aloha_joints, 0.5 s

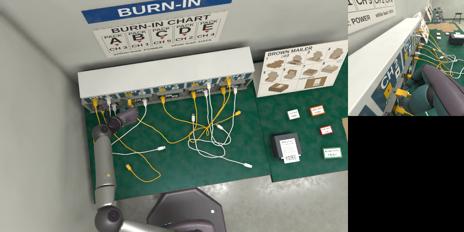R joints -57 71 -56 66 -1 48 139, 713 177 202, 64 -1 -77, -1 -100 0, 3, tips 15 34 124, 16 59 125, 7 45 63, -10 43 56, -22 42 51. Torso joints 698. Base. Camera 363 34 1581, 18 -4 -98, -17 -99 0
[-0.988, 1.237, -0.970, 1.160, -0.015, 0.840, 2.434, 0.03, 0.015, 0.034, 0.124, 0.016, 0.059, 0.125, 0.007, 0.045, 0.063, -0.010, 0.043, 0.056, -0.022, 0.042, 0.051, 0.698, 0.000, 0.000, 0.000]

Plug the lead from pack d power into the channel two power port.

[-0.988, 1.237, -0.971, 1.160, -0.015, 0.841, 2.434, 0.00, 0.018, 0.050, 0.119, 0.019, 0.043, 0.119, 0.007, 0.045, 0.063, -0.010, 0.043, 0.056, -0.021, 0.042, 0.051, 0.698, 0.000, 0.000, 0.000]
